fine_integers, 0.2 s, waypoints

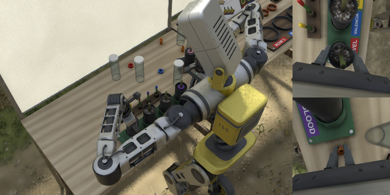R 268 -129 25, 0 30 -96, 100 0 0, 15. L 263 264 103, -5 -29 -96, -98 17 0, 57. Base. Camera -386 707 1261, 49 -39 -78, -65 -76 -3
26777,-12880,2523,-20587,-20595,-3112,1542,26265,26381,10261,18625,-22229,2843,5745,0,0,0

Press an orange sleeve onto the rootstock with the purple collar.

26777,-12880,3073,-20598,-20581,-3114,0,26263,26385,10259,18626,-22236,2852,7445,-15,0,1
